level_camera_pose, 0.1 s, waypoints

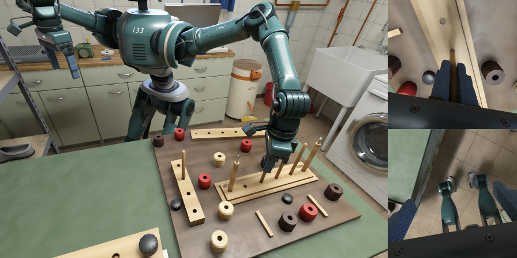R -413 276 650, 0 100 0, -81 0 58, 110. L 233 440 401, 0 100 0, 21 0 98, 9. Base. Camera 544, 3 61 79, 100 -4 0
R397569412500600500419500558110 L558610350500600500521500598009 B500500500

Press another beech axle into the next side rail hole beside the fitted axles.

L558613350500600499522501598007
